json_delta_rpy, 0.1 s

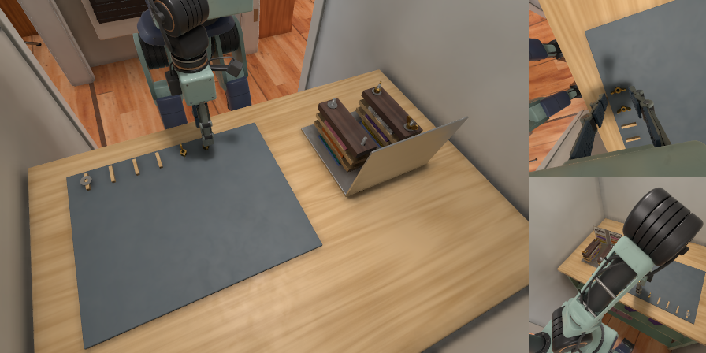R 392 -86 78, 0 0 -100, 100 -2 0, 50. Base. Camera 862 -169 605, -47 26 -84, 41 91 5

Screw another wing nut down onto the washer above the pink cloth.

{"arm": {"position": {"x": 0.1, "y": -0.6, "z": -0.9}}}
